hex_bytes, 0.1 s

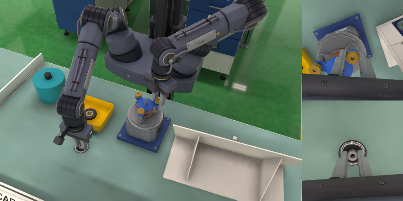R -226 900 573, 0 100 1, -94 0 35, 18. L 61 742 670, 0 100 1, 69 0 -73, 24. Base. Camera 916, 3 74 67, 100 -4 0

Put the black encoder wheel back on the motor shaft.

800800800800800800FF87FE7EF8007FD8008E9FF9800800800
